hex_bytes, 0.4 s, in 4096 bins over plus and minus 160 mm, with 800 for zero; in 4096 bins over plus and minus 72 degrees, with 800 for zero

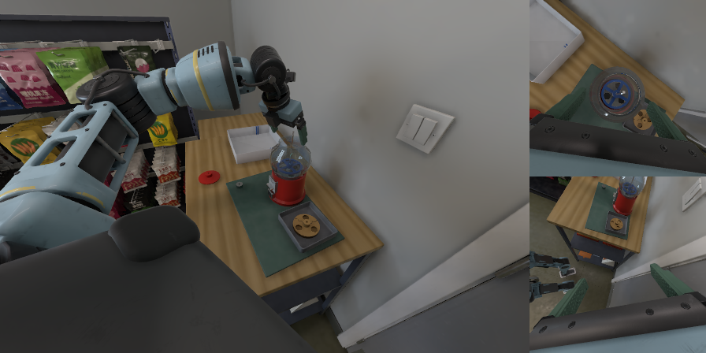R 288 154 -37, -15 78 61, 66 -38 65, 110. L 74 253 509, 32 89 32, 70 0 -71, 107. Base. Head 39 40. Camera 1369, 0 64 77, 100 0 0

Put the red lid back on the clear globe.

8008008008008008000005F94B27FA87E80570B7BD800800800800800
